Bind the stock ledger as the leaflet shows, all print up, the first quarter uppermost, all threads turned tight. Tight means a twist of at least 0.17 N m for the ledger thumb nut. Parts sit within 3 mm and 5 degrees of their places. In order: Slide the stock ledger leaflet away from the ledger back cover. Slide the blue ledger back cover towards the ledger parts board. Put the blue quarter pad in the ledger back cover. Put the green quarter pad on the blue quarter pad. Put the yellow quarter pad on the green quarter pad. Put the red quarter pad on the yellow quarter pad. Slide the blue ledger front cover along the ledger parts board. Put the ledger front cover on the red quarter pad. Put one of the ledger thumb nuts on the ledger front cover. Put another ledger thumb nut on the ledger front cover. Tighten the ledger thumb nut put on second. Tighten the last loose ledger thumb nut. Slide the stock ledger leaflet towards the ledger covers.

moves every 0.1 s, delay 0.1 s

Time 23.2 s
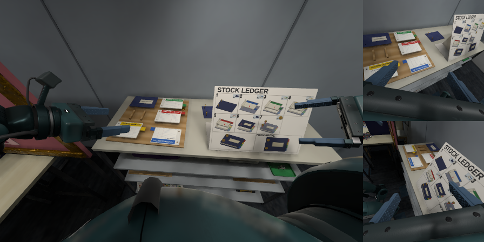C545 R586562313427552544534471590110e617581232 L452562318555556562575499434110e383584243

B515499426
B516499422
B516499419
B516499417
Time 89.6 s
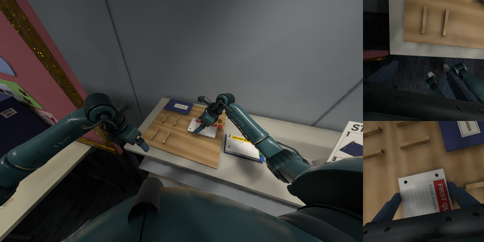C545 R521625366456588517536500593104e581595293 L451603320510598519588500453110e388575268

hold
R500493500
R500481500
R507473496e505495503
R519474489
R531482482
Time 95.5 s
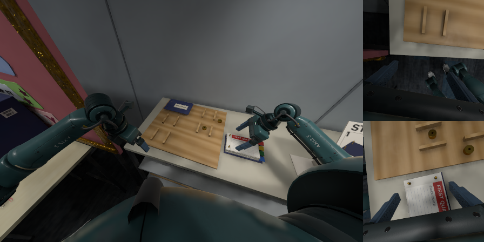C545 R563617338455588516533500594107e613586261 L451603320510598519588500453110e388575268

R464492536502506504460
R461491539502507504460
R460492540502508504460e467512536
R460492541502508504500e464511535
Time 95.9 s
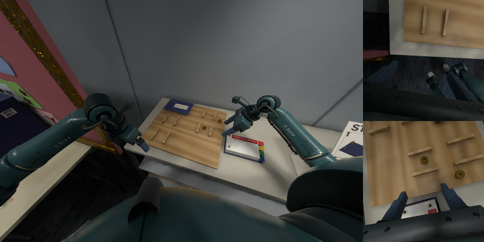C545 R548614354452585522543500590066e601591279 L451603320509598519588500453110e388575268

R460494541503508504500e464508532
R461494540503508504500e464504530
R461494541503508504500e463501529
R461495540503507504500e463498528
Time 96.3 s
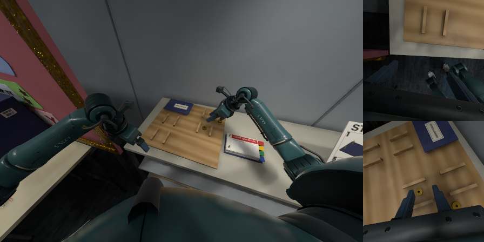C545 R533612369451582530551500586040e589593289 L451603320509598519588500453110e388575268

R460496541503508504500e462496526
R460497541503508504500e460494525
R461499541503508504500e460491523
R462502540503508503500e460488521
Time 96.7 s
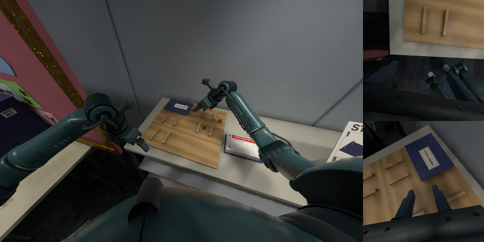C545 R517610387450578538560500580040e573591301 L451603320509598519588500453110e388575268

R462504540504508503500e459485519
R462506539504508503500e458482518
R465507537503507503500e459478516
R472506529503506503500
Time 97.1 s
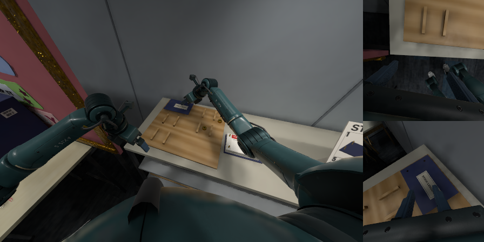C545 R501611403451574546568500573040e556584310 L451603320510598519588500453110e388575268

R481505520502504502500
R491504511
R497502504501501500500
hold
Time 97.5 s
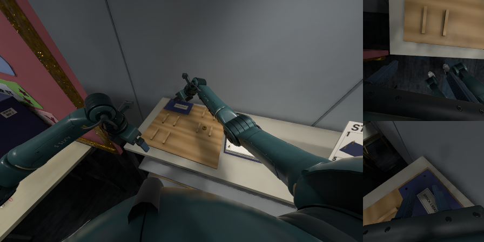C545 R492613413451571551572500569040e545576314 L451603320510598519588500453110e388575268

hold
hold
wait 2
R501501500
hold
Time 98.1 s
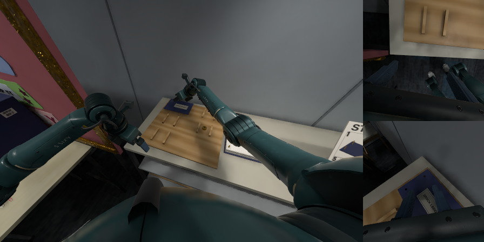C545 R492613413452571552573500569040e545577314 L451603320510598519588500453110e388575268

hold
hold
R500510501
R501519501
R500523501
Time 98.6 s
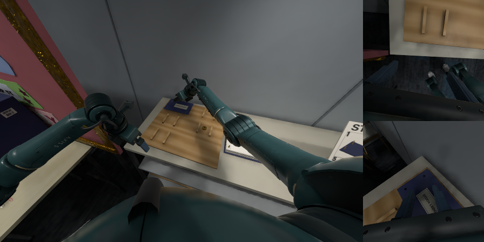C545 R493614413452571552573499569040e544577314 L451603320510598519588500453110e388575268

R500520501
R500515500
R500510500
hold
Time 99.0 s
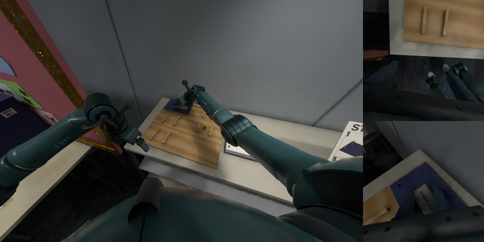C545 R493623413452571552573500569040e542576314 L451603320510598519588500453110e388575268

R500502500
hold
hold
R497502492
R494502484
